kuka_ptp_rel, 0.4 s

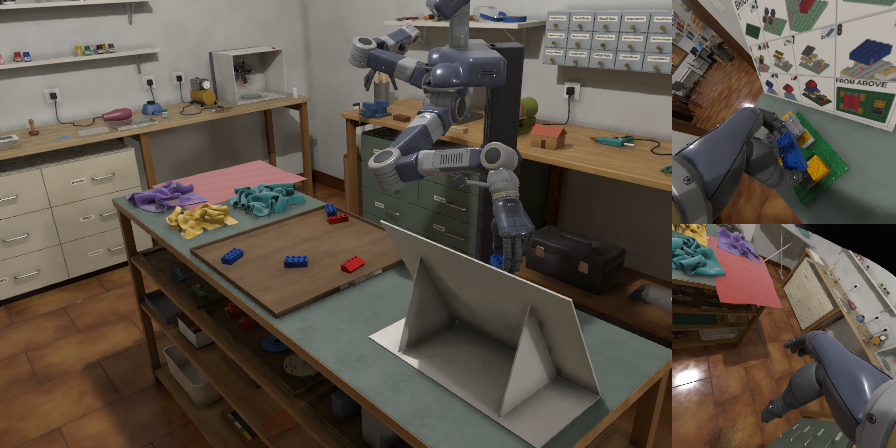R joints 16 112 76 100 -79 -115 -110, 302 -498 311, 0 0 -100, 100 0 0, 96, tips 15 -12 123, 21 106 124, 4 106 125, -13 107 122, -28 104 102. L joints 61 68 78 92 -42 -76 -46, -34 693 118, 1 -1 -100, 22 -98 1, 58, tips 15 -7 125, 24 -79 125, 7 -79 125, -10 -42 56, -22 -42 51. Torso joints 613. Base. Camera 171 1853 707, 14 -91 -39, -99 -13 -5

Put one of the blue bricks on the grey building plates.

R: PTP_REL {A1 -0.07, A2 -0.06, A3 0.05, A4 -0.03, A5 0.06, A6 0.09, A7 0.09}
L: PTP_REL {A1 9.40, A2 1.91, A3 -1.61, A4 -14.93, A5 -5.47, A6 8.44, A7 11.43}
L: GRIP(42.8)
